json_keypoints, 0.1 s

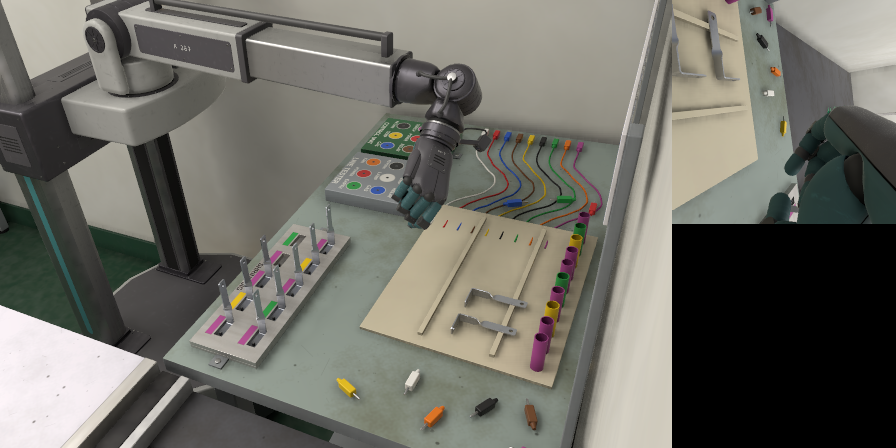R 774 -211 922, -49 -27 -83, 47 -88 1, 4, tips 17 31 104, 18 65 105, 6 36 86, -9 31 78, -18 32 70. Base. Camera 1092 -995 1517, -41 71 -57, 89 45 -7
{"arm": {"points": [833.2, -179.4, 1021.1, 768.6, -200.7, 921.5, 780.1, -222.2, 921.6], "thumb": [17.4, 31.1, 103.8], "index": [17.9, 65.1, 104.6], "middle": [6.3, 35.9, 86.1], "ring": [-9.1, 31.4, 78.1], "little": [-18.5, 32.1, 70.1]}, "base": [0.0, 0.0, 0.000]}

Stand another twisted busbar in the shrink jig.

{"arm": {"points": [833.6, -178.8, 1020.9, 768.9, -200.1, 921.3, 780.4, -221.7, 921.5], "thumb": [17.4, 31.0, 103.8], "index": [17.9, 64.0, 104.3], "middle": [6.3, 36.1, 86.4], "ring": [-9.2, 31.2, 77.5], "little": [-18.0, 32.3, 70.7]}, "base": [51.2, -3.8, 0.000]}
